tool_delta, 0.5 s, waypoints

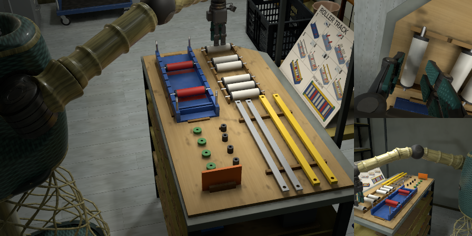R 133 911 1792, -1 100 0, 20 0 -98, 42. Base. Camera 989, -3 60 80, 100 5 0

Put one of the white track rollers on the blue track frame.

R501500539 B500500500
